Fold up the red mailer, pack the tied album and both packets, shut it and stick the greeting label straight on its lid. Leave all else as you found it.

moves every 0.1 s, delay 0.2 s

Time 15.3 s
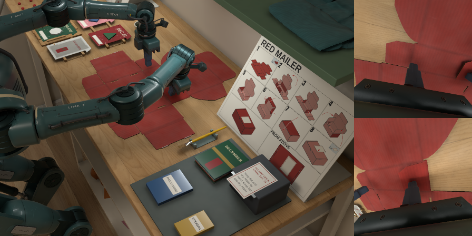C543 R495742535482594529549534420000e468683454 L471736577500600501552501415000e396678571

L480509535
L484516528
L491514517
L497506507
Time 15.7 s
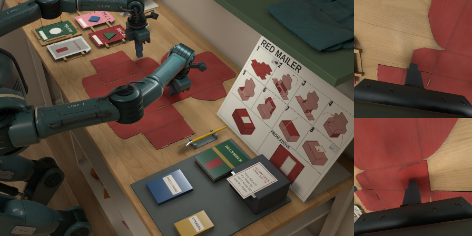C543 R495742535482594529549534420000e468683454 L462740591500600501552500415000e388679581

hold
hold
L501501500
hold
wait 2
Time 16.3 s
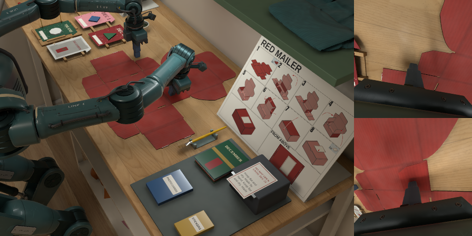C543 R495742535482594529549534420000e468683454 L461741593500600501552501415000e387680582

L501501501
L501502501
hold
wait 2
L504507505
